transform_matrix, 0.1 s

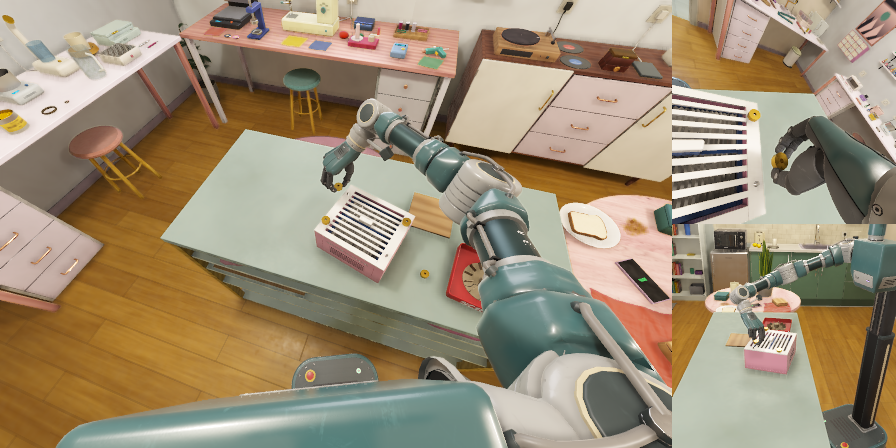R 612 -57 171, 1 1 -100, -32 95 1, 20, tips 15 27 124, 24 62 125, 6 62 125, -10 42 60, -22 41 54. Base. Head -5 58. Camera 124 -10 738, 53 -4 -85, -9 -100 0
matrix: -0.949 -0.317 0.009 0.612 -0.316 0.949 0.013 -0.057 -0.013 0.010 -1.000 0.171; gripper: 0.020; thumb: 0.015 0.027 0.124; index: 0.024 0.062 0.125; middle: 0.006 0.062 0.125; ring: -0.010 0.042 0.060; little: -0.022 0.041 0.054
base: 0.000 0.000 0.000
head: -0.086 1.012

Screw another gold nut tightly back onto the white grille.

matrix: -0.931 -0.366 0.007 0.619 -0.366 0.931 0.006 -0.084 -0.009 0.003 -1.000 0.172; gripper: 0.005; thumb: 0.015 0.032 0.123; index: 0.023 0.061 0.124; middle: 0.006 0.059 0.124; ring: -0.010 0.042 0.059; little: -0.021 0.041 0.055
head: -0.084 1.009
